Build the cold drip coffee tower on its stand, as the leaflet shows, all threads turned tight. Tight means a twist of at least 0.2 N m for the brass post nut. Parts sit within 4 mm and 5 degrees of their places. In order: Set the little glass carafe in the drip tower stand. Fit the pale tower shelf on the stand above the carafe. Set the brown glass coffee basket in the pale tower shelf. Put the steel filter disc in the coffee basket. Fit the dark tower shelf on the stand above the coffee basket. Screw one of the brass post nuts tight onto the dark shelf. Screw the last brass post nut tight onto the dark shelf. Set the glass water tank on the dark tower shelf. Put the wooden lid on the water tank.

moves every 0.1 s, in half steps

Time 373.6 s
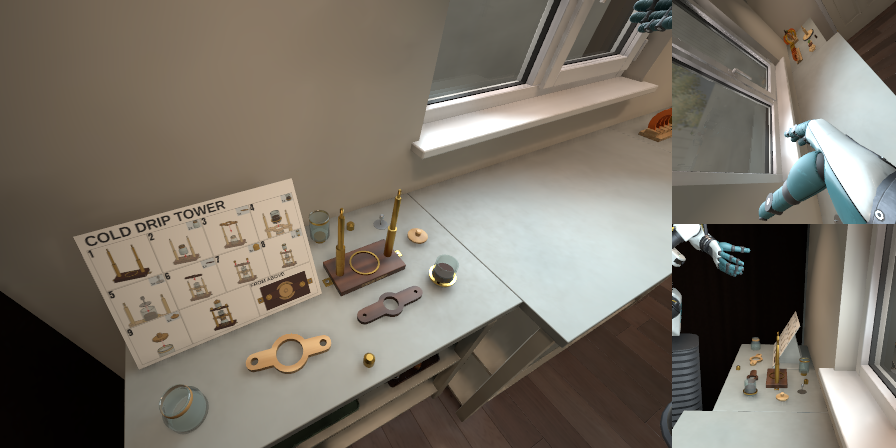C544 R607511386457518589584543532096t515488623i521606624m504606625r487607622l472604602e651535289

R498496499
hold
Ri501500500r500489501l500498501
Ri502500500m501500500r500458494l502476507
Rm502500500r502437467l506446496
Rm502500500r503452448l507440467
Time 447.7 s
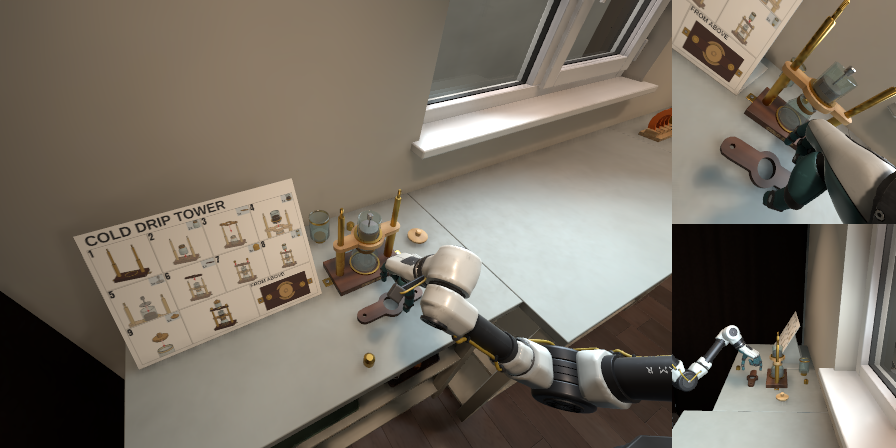C544 R537652350500600500455500589052t515501624i515592626m507543574r490540566l479539559e608649301

hold
hold
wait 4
R499512498
R499530498
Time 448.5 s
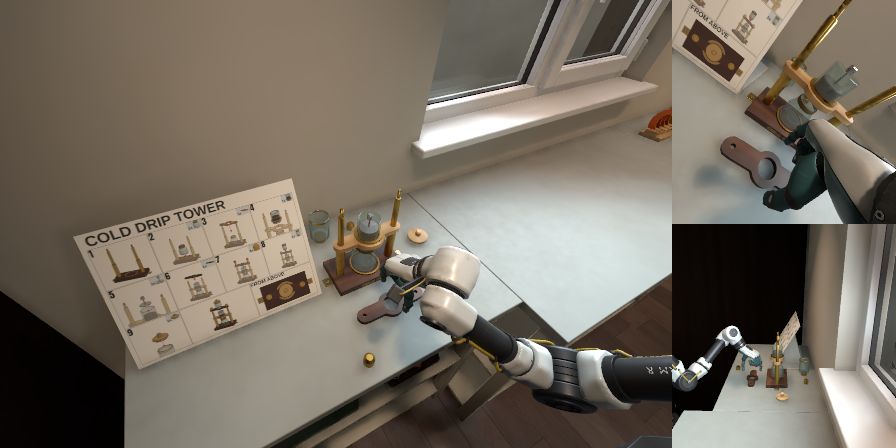C544 R537652350500600500455500589052t515501624i515592626m507543574r490540566l479539559e608649301

R499542498
R501540498t500506500i500497500
R501536498
R501532498t500505500i500497500
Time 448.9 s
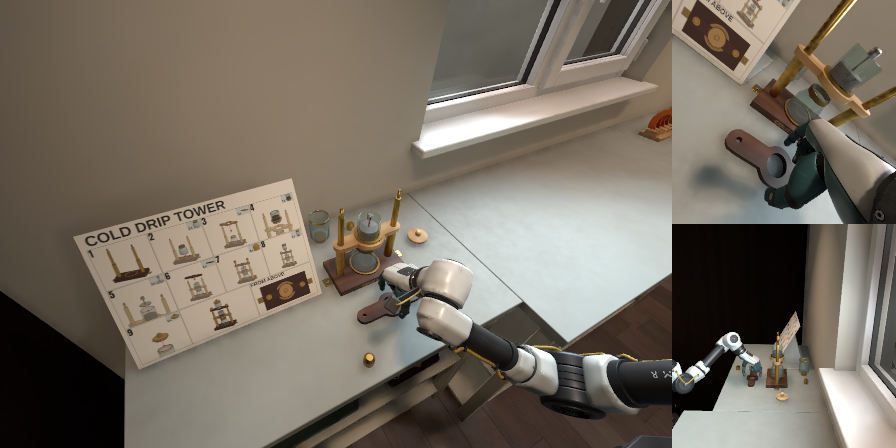C544 R537661350500600500455500589045t515506624i515589626m507543574r490540566l479539559e611651299

R502520499t500505500i500497500
Rt500505500i500497500
Rt500504500i500497500
Rt500504500i500497500
Rt500499500i500497500
Rt500504500i501497500
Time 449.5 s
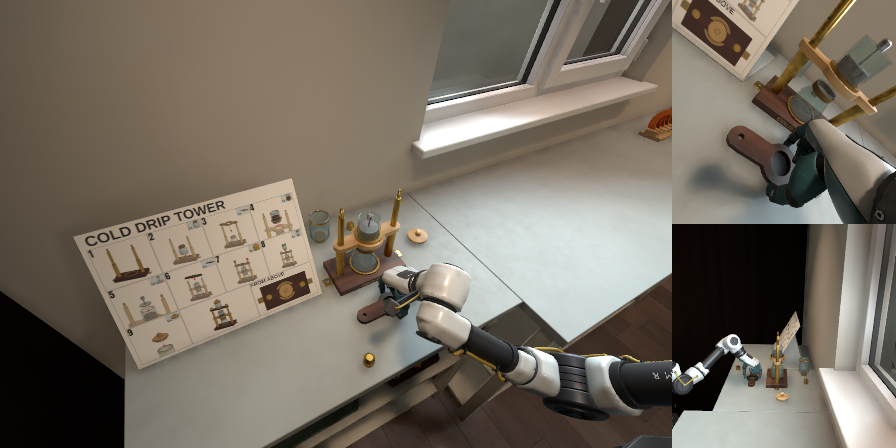C544 R537663350500600500455500589039t515510624i515586626m507543574r490540566l479539559e613652299

Rt501513499i501488499m500500498r500501498l500500498
Rt502523497i502480498m500500497r500500497
Rt502523497i502478498m500500497r500500497l501500497
Rt502525496i502476497m500500497r500500497
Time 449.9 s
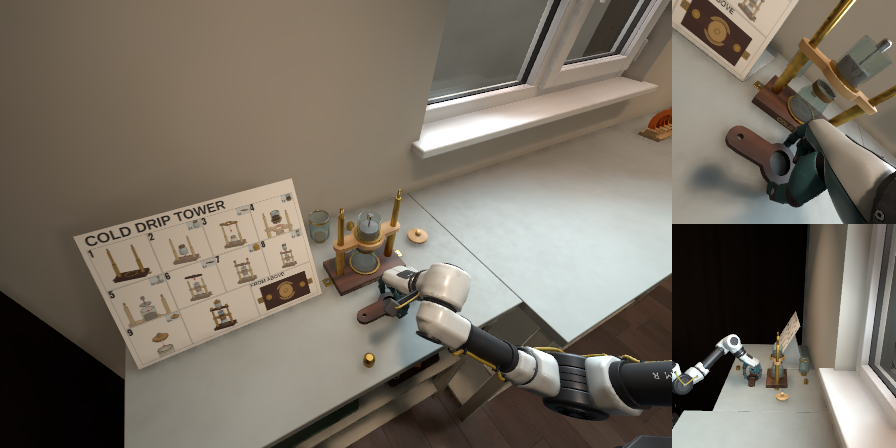C544 R537664350500600500455500589036t515513624i515584626m507543571r490540563l479539557e613652299

Rm500500497r500500497l501501498
Rm500500497r500500497l500500498
Rm500500497r500500497l500500498
hold
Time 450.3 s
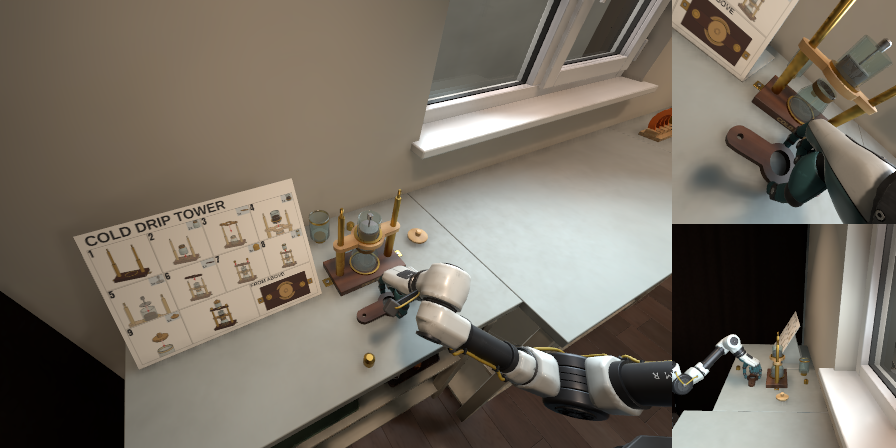C544 R537663350500600500455500589036t515513624i515584626m507543567r490540559l479540554e613652299

Rm500500497r500501497l500501498
R499486498
R499466498
R495442497m500501498r499501499l500501499
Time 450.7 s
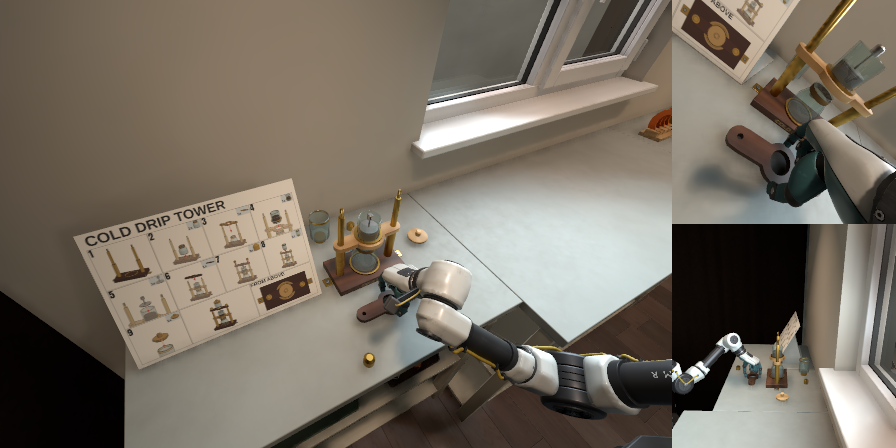C544 R537660350500600500455500589036t515513624i515584626m507543564r490541557l479541552e612651299

R489422497
R477410499
R462396499m500501499r500502499
R454390499
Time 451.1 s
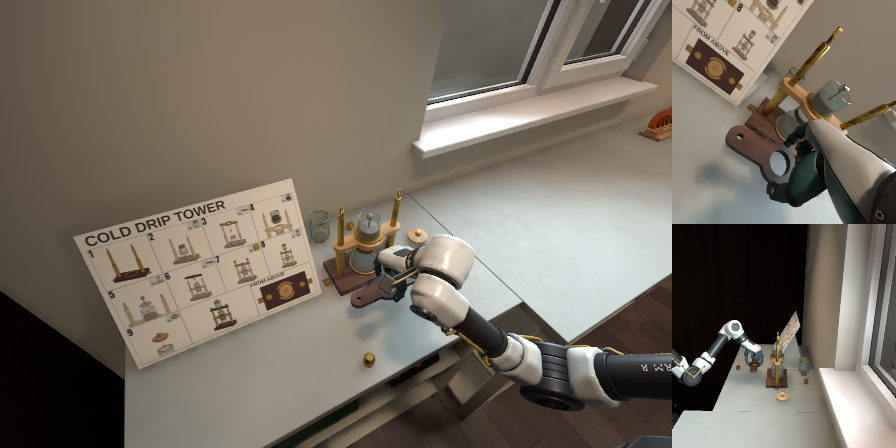C544 R531643350500600500455500589037t515513624i515584626m507545563r490543556l478542551e601646301

R450388500500498500500
R450388500
R450386500
R450386500502498499500
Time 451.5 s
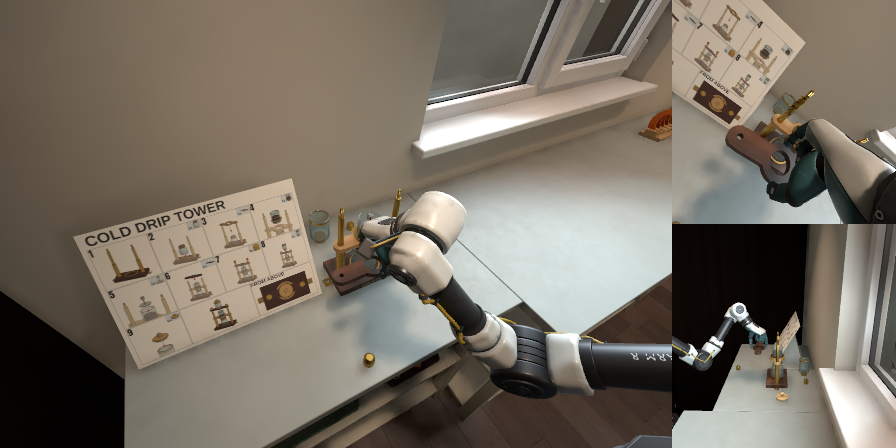C544 R521622351500600500454500589037t515513624i515584626m507545562r490543556l478542551e583633302

R451388502
R455390509
R458388519501498502500
R470402540501496502500
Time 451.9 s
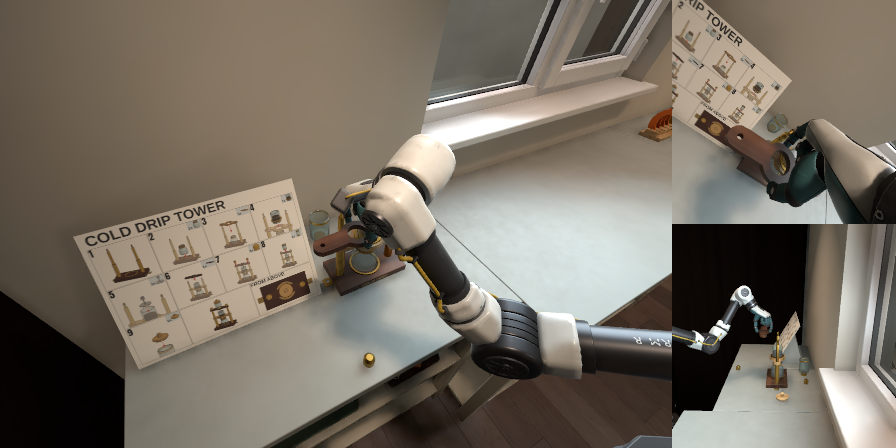C544 R512602353501600500453500588037t515513624i515584626m507545562r490543556l478542551e569615304

R490424570501492502500
R513456594500492500500
R533486605501494502500
R548502592501500502500
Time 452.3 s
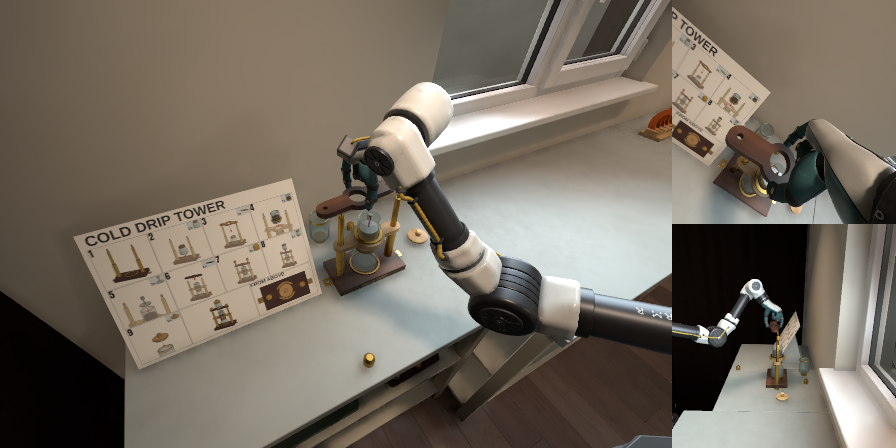C544 R513595369501600500449501586037t515513624i515584626m507545562r490543556l478542551e570604316

R555500567502508501500
R548500536502512499500
R529512512500510500500
R513522500
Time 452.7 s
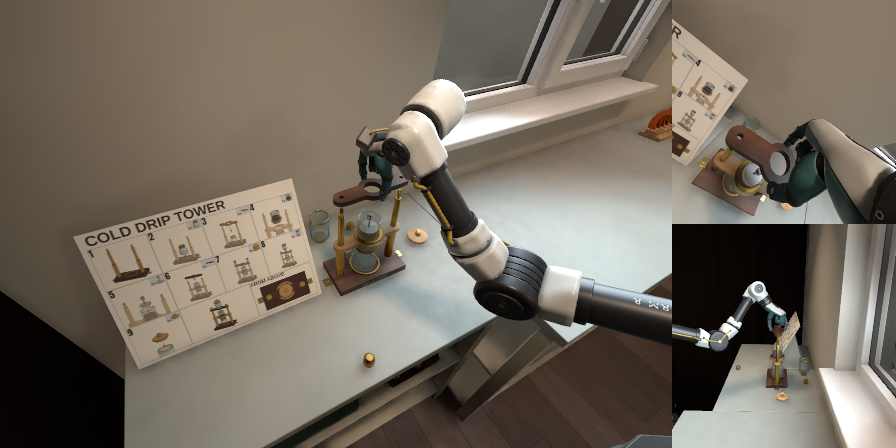C544 R522597378501600500454500589037t515513624i515584626m507545562r490543556l478542551e576606324

hold
hold
hold
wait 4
R501498498
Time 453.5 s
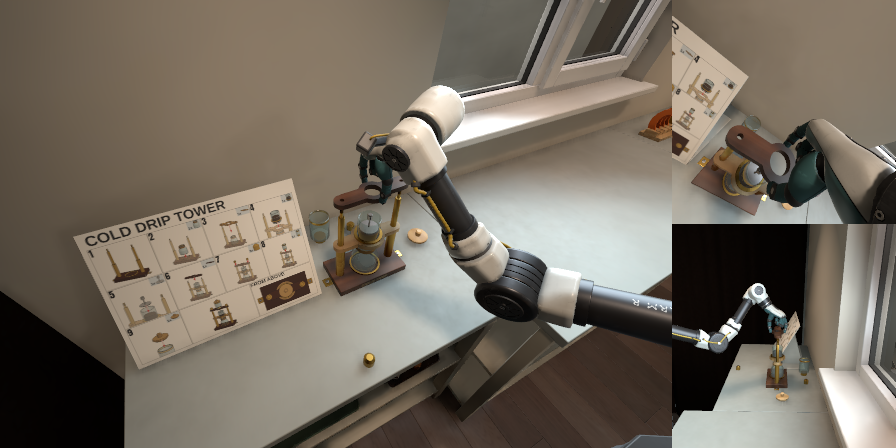C544 R522599379501600500454500589037t515513624i515584626m507545562r490543556l478542551e577608324

R501502498500502500500
R502508499
R502508499498502501500
R502508499
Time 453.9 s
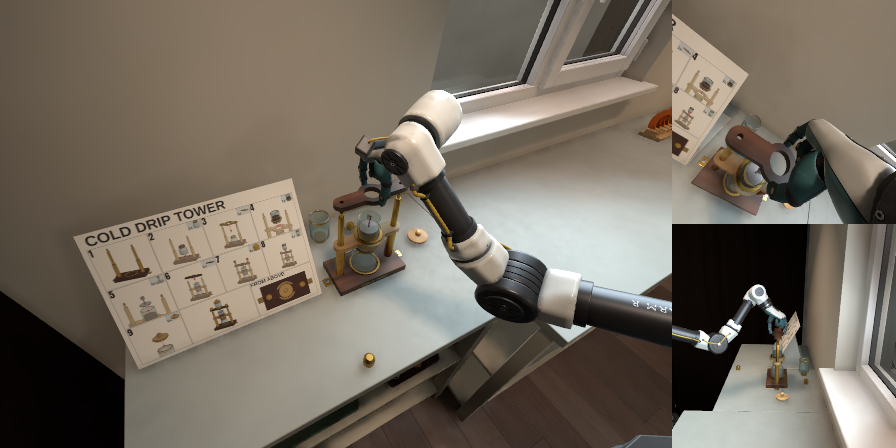C544 R522601379500600499455501589037t515513624i515584626m507545562r490543556l478542551e578609324

R501508498
R501510498
R503508497
R503506497
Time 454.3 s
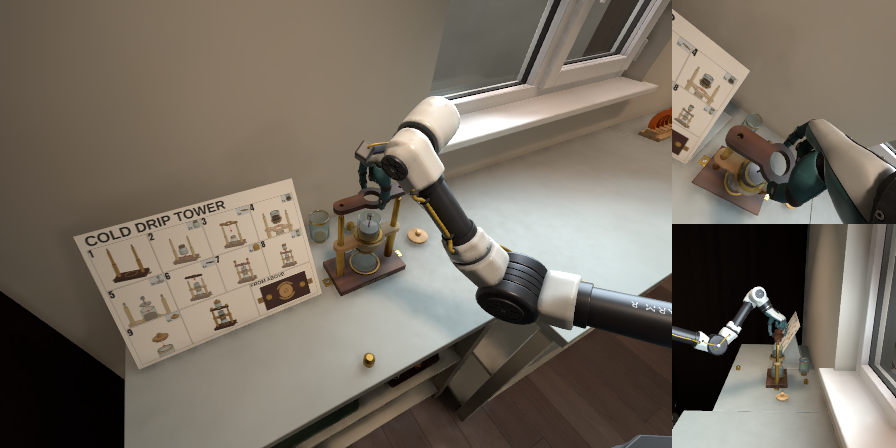C544 R522603379500600499456501590037t515513624i515584626m507545562r490543556l478542551e579610324

R501506498
R501506498
R501504498
R501502498
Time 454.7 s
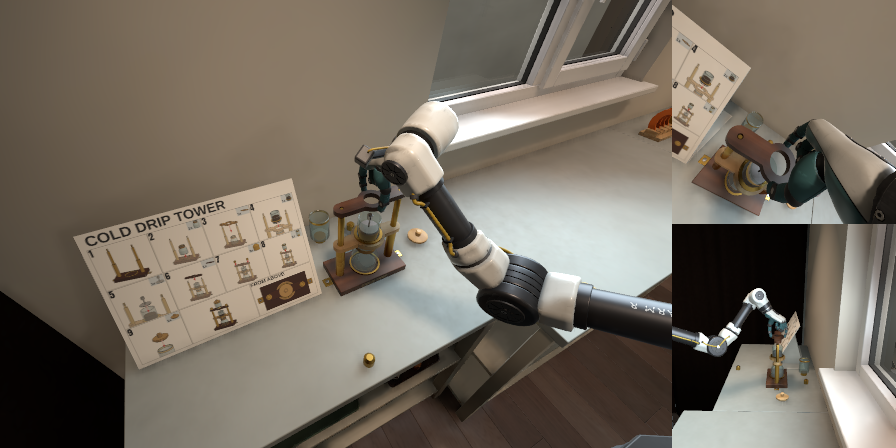C544 R522605379500600499456501590037t515513624i515584626m507545562r490543556l478542551e579611324

R501500498501500502500
R501502496
R501502496
R501504498
